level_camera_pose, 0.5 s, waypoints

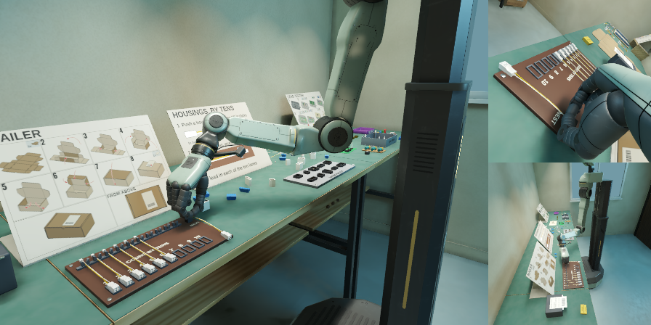R -148 355 765, -8 99 -7, -50 -10 -86, 0, tips 27 50 129, 26 64 131, 8 53 82, -13 49 73. Base. Camera 1157, 0 26 96, 100 2 0
R463589441492599493450490414000t500500500i500500500m500500500r500500500 B500500500

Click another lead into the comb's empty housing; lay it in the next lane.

R463589441491599494448490415000t496507495i501493496m500500499r500501499 B500500499
